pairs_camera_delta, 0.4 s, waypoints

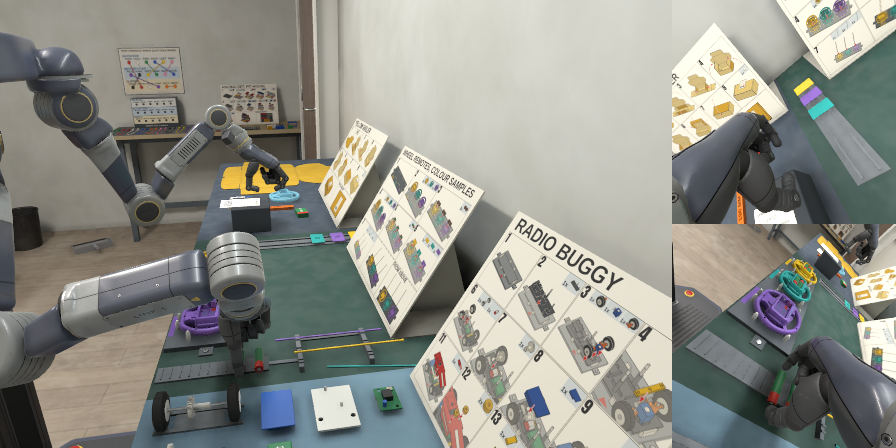R -156 211 738, 1 94 34, -18 -33 93, 36, tips 15 12 124, 15 82 126, 6 44 74, -10 40 66, -21 39 59. L -192 -87 1275, 2 94 34, -99 7 -15, 24, tips 16 -20 106, 16 -74 107, 6 -44 74, -10 -40 66, -22 -39 60. Base. Camera 473, -2 -94 -34

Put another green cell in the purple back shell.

R: position x=+0 y=+6 z=+3 rotation rx=+0.0 ry=+0.0 rz=-0.1 grip=-5 thumb thumb_x=+0 thumb_y=+5 thumb_z=+0 index index_x=+0 index_y=-5 index_z=+0 middle middle_x=+0 middle_y=+0 middle_z=+0 ring ring_x=+0 ring_y=+0 ring_z=+0 little little_x=+0 little_y=+0 little_z=+0 | L: position x=+0 y=+0 z=+0 thumb thumb_x=+0 thumb_y=+0 thumb_z=+0 index index_x=+0 index_y=+0 index_z=+0 middle middle_x=+0 middle_y=+0 middle_z=+0 ring ring_x=+0 ring_y=+0 ring_z=-1 little little_x=+0 little_y=+0 little_z=+0 | base forward=+0 left=+0 turn_left=+0.0
